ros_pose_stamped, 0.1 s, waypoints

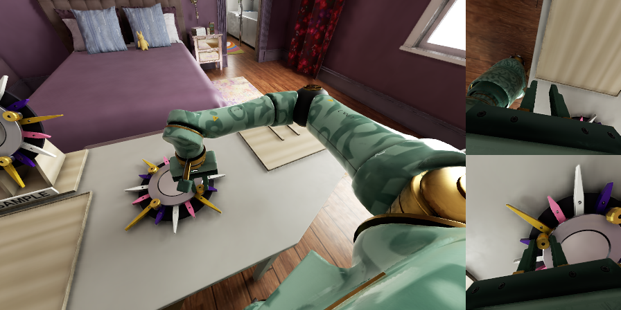R 488 -135 48, 0 0 -100, 41 91 0, 25. L 414 276 163, -1 0 -100, 96 -27 -1, 24. Base. Head -37 46. Camera 210 -48 468, 55 -42 -72, -60 -80 0
right_pose: {position: {x: 0.4878, y: -0.1349, z: 0.0476}, orientation: {x: 0.209, y: 0.978, z: -0.001, w: 0.002}}
right_gripper: {position: 0.0247}
left_pose: {position: {x: 0.4140, y: 0.2765, z: 0.1631}, orientation: {x: -0.796, y: -0.605, z: 0.004, w: 0.004}}
left_gripper: {position: 0.0242}
base: {forward: 0.0000, left: 0.0000, turn_left: 0.000}
head: {pan: -0.645, tilt: 0.804}

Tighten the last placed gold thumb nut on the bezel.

right_pose: {position: {x: 0.4869, y: -0.1348, z: 0.0440}, orientation: {x: 0.242, y: 0.970, z: -0.001, w: 0.001}}
right_gripper: {position: 0.0149}
left_pose: {position: {x: 0.4145, y: 0.2763, z: 0.1632}, orientation: {x: -0.796, y: -0.606, z: 0.002, w: 0.003}}
head: {pan: -0.632, tilt: 0.804}
